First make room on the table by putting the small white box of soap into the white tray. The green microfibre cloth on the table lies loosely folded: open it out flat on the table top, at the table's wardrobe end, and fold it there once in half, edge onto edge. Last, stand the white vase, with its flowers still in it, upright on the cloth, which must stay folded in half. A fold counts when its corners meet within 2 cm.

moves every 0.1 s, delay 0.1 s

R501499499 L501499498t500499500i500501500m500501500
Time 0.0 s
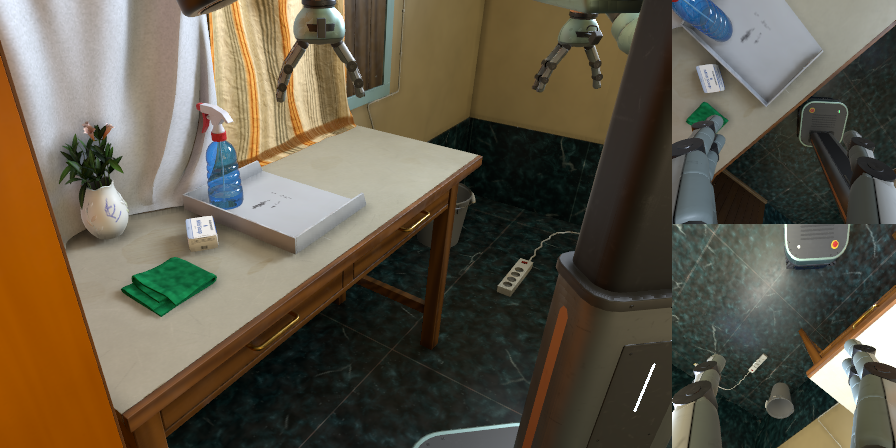C530 R638579556500600500401500486126t500425646i512574647m488574647e649547481 L493566487500600500599500514126t500575645i512426647m488426647e463509413

L497501498500497500500t500495500i500505500m500505500
L491503498499492500500i500505500m500505500
L483508498498487500500t500495500i500505500m500505500
L477513499497483499500t500496501i500503501m500503501
L471516500497479499500t500487503i500510502m500510502
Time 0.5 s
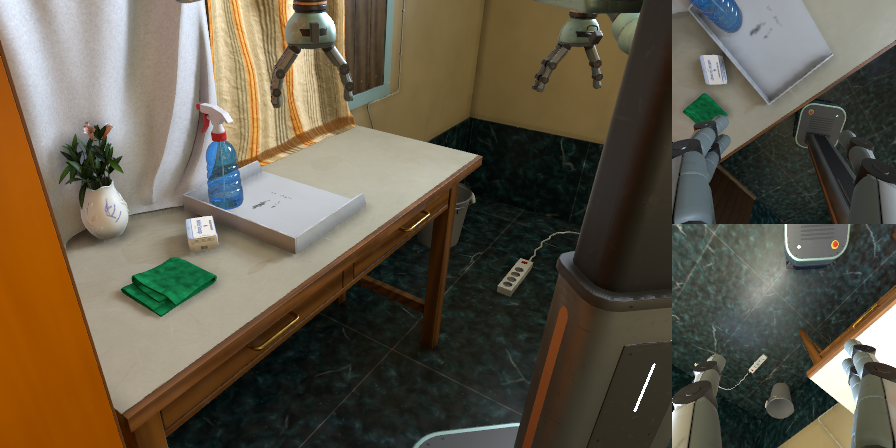C530 R638579556500600500401500486126t500425646i512574647m488574647e649546482 L488569487501600498596500528119t500569646i512432647m488432647e462505413

L468518500497476499500t500498501i500503501m500503501
L466518499497475499500t500492502i500508501m500508501
L467518499497475499500t500506498i500495499m500495499
L467517499498475499500i500495498m500495498
L468517498498475500500
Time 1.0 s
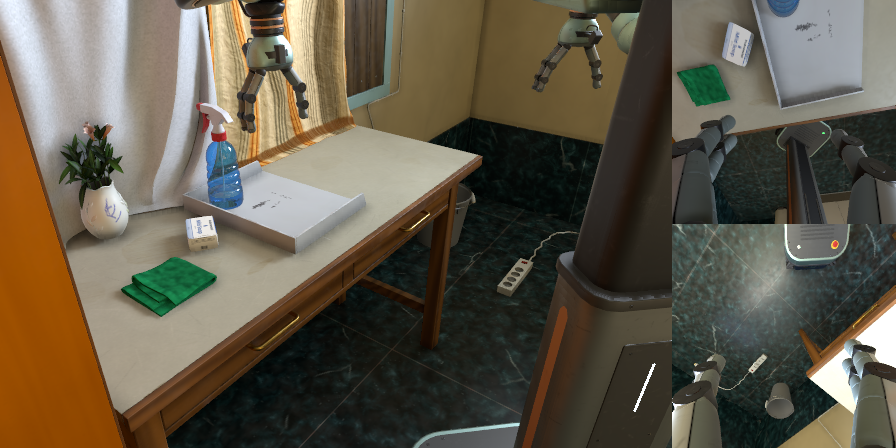C530 R638579556500600500401500486126t500425646i512574647m488574647e649546482 L471579487506600493575500566110t500564647i512437648m488437648e463507412

L468517497498475500500
L469517497499476500500
L468517497499475500500
L469516496499475500500
L469516496499475501500
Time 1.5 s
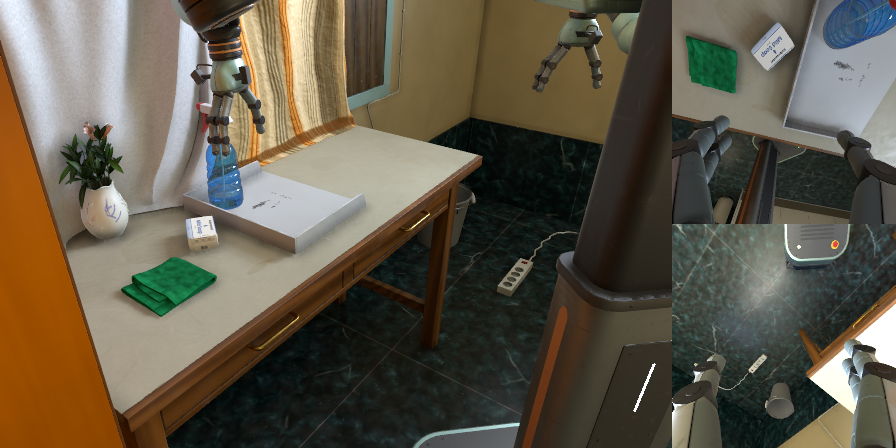C530 R638579556500600500401500486126t500425646i512574647m488574647e649546482 L453589486511599494537502593118t500568646i512433646m488433646e465513413

L470515496499476501500
L470516496500475501500
L471515498500475502500
L473515500501476502500
L477512503502478502500
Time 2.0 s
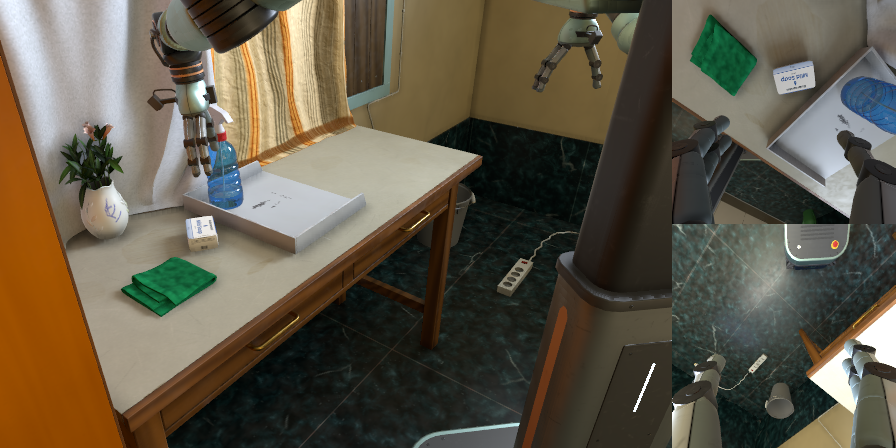C530 R638579556500600500401500486126t500425646i512574647m488574647e649546482 L436598485512599498491503600118t500568646i512433646m488433646e468519418

L482509505502482502500
L487507506502486502500
L493504504501491502500
hold
L500498500
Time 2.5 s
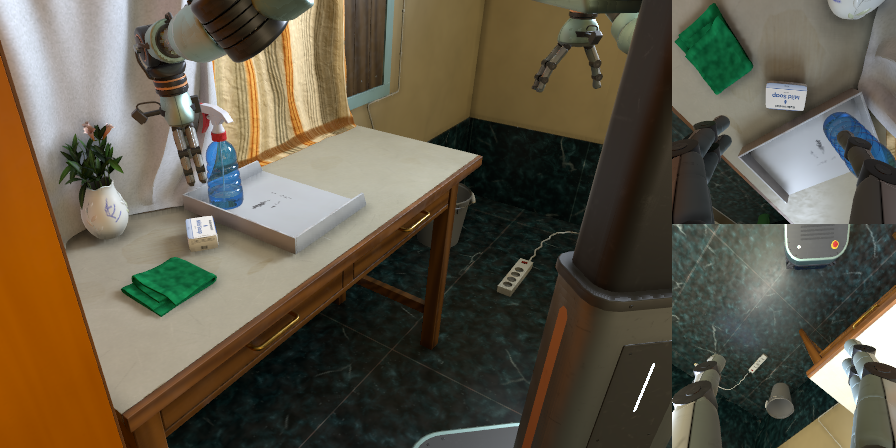C530 R638579556500600500401500486126t500425646i512574647m488574647e649547481 L429603487510599504465500594118t500568646i512433646m488433646e471523425

hold
hold
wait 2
L502498498
L502497498
L502497498
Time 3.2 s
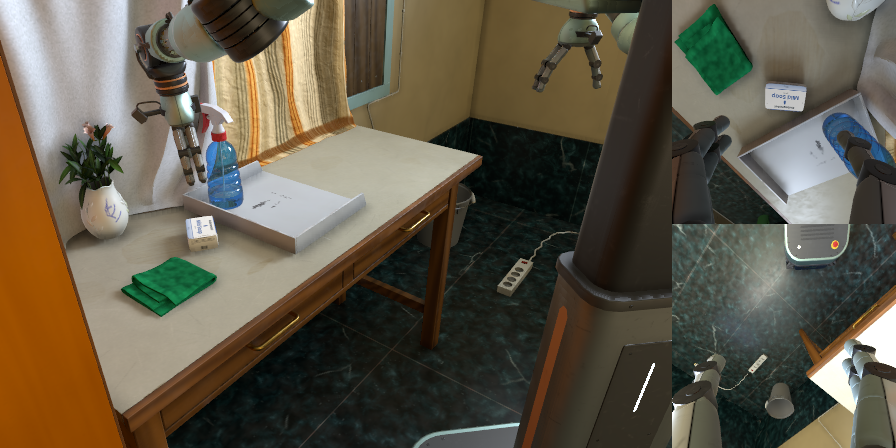C530 R638579556500600500401500486126t500425646i512574647m488574647e649547481 L428603487509599503466500594118t500568646i512433646m488433646e471523425

hold
hold
hold
R501501499 L501500499
R501507499e500507501 L501505499e501508502
R501514499e500515501 L501513499e500516502
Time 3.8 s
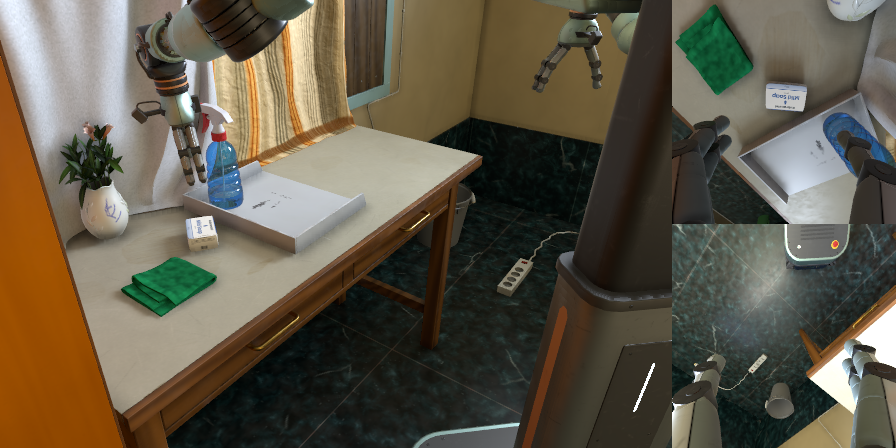C530 R638580556500600500401500486126t500425646i512574647m488574647e649547481 L428603487509599503466500594118t500568646i512433646m488433646e471523424

R501520499e500520501 L502520499e501522502
R501525500e500521500 L501525499e503524504
R501525499e500521499 L501524499e502524504
R502521499e500521500 L501520499e501522503
R502518499e500520501 L502518499e500521501
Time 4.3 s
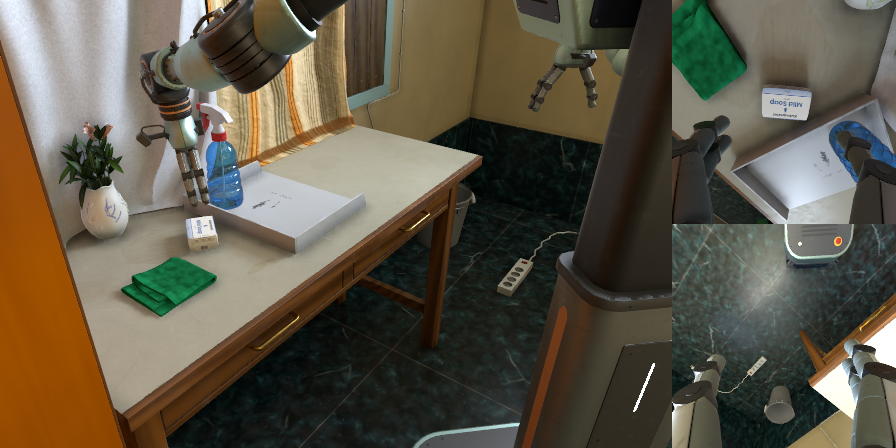C530 R638592556500600500401500486126t500425646i512574647m488574647e649557481 L428615487509599503466500594118t500568646i512433646m488433646e471534425

R501519499e500520501 L502518499e500521502
R501520499e499520501 L501519499e501522502
R501520499e500521501 L501519499e500522502
R501519499e500520501 L501519499e500521501
R501517499e500520502 L501517499e500520501
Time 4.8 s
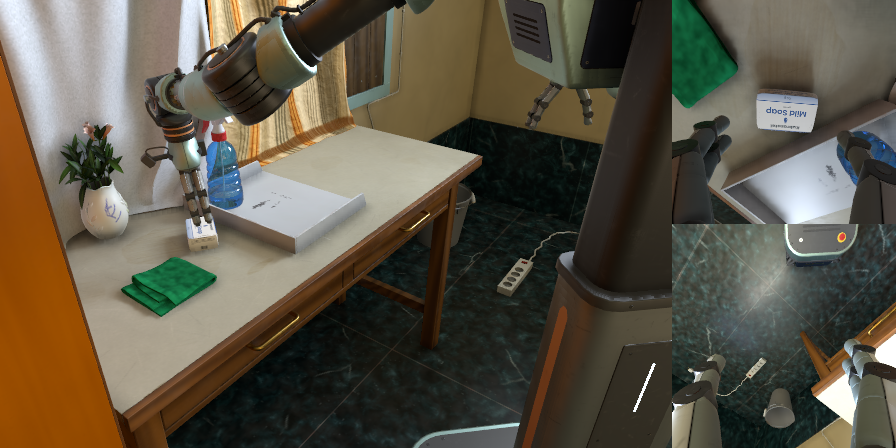C530 R638603556500600500401500486126t500425646i512574647m488574647e649568481 L429626487509599503466500594118t500568646i512433646m488433646e471545425

R501512499e499518503 L501511499e498517499
hold
L501499498
hold
hold
